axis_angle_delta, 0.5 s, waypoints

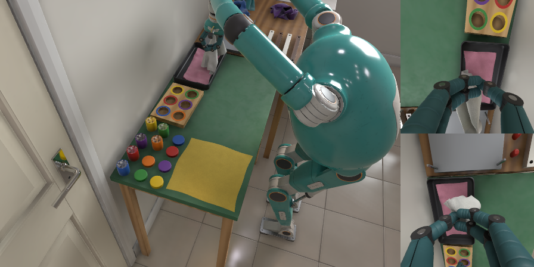R 516 -282 170, 9 0 -100, -100 -1 -9, 0, tips 0 -24 146, 12 -9 135, -12 -15 134. L 517 -139 167, 8 0 -100, 100 0 8, 0, tips 0 23 146, 12 15 134, -12 16 134. Base. Camera 181 1010 1009, 21 -62 -76, -94 -33 1

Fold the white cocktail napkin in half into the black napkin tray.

right position: 0.0 0.0 0.0; gripper: 0.0; thumb: 0.0 0.1 0.0; index: 0.0 0.0 0.0; middle: 0.0 -0.4 -0.3
left gripper: 0.1; thumb: 0.0 -0.1 0.0; index: 0.0 0.1 -0.1; middle: 0.0 0.2 -0.2
base: 0.0 0.0 0.0
